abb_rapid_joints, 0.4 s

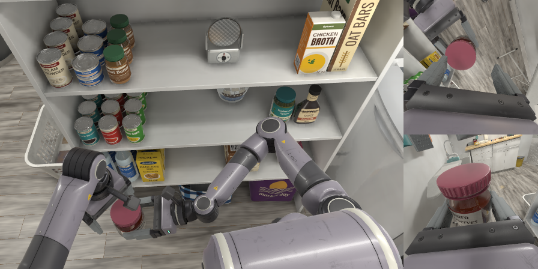R joints 80 31 -99 122 -6 -46 -89, 459 44 1092, 68 71 -18, 72 -70 -3, 77. L joints 114 16 -89 76 -68 102 -113, 458 69 1199, -1 -1 -100, -7 100 -1, 94. Torso joints 437. Camera 99 144 1895, 41 -44 -80, -75 -67 -1
T_ROB_R: MoveAbsJ [80.4,31.4,-98.6,122.5,-6.4,-46.1,-88.9], vmax, fine, tool0;
T_ROB_R: g_MoveTo 76.8;
T_ROB_L: MoveAbsJ [114.2,15.6,-88.9,76.1,-68.2,102.3,-112.7], vmax, fine, tool0;
T_ROB_L: g_MoveTo 93.9;
Set_torso [437.4];

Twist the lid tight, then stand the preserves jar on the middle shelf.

T_ROB_R: MoveAbsJ [82.7,49.7,-100.6,134.9,-8.2,-43.5,-88.0], vmax, fine, tool0;
T_ROB_R: g_MoveTo 67.0;
T_ROB_L: MoveAbsJ [116.0,18.4,-87.4,80.8,-66.1,103.9,-109.9], vmax, fine, tool0;
T_ROB_L: g_MoveTo 94.0;
